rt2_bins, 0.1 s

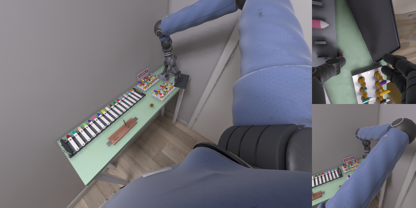R 721 -456 44, -32 -10 -94, -90 -26 34, 80, tips 0 -52 177, 15 50 178, -15 51 178. Base. Camera 127 -39 572, 58 -27 -77, -42 -91 0

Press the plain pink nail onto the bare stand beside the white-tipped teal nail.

0 127 128 127 128 128 128 121 128 128 128 128 128 128 128 128 128 128 128 128
